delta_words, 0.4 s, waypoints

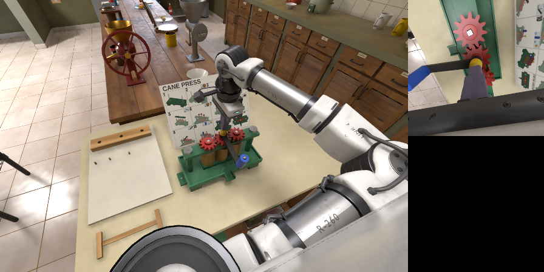R 69 428 422, 0 100 1, -38 0 92, 0. Base. Head -22 49. Camera 685, 0 75 66, 100 0 0

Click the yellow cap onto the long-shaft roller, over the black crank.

R down 9 away 1 open 1 B500500500
